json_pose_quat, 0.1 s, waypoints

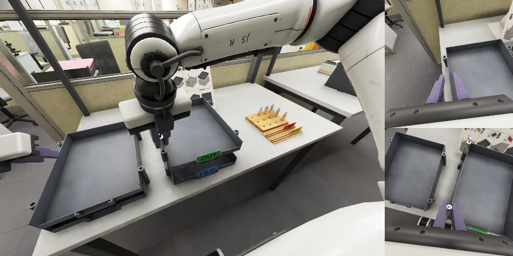R 426 -40 175, 30 4 -95, 15 -99 0, 14. L 542 300 125, 58 2 -81, 3 -100 0, 28. Base. Head -21 41. Camera 149 -30 457, 70 -27 -66, -36 -93 0
{"right": {"position": [0.426, -0.040, 0.175], "rotation": [0.011, -0.985, -0.073, -0.155], "gripper": 0.014}, "left": {"position": [0.542, 0.300, 0.125], "rotation": [0.005, -0.951, -0.012, -0.307], "gripper": 0.028}, "base": [0.000, 0.000, 0.000], "head": [-0.368, 0.716]}

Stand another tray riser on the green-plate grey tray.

{"right": {"position": [0.426, -0.040, 0.166], "rotation": [0.011, -0.985, -0.073, -0.156], "gripper": 0.000}, "left": {"position": [0.543, 0.299, 0.125]}, "head": [-0.370, 0.717]}
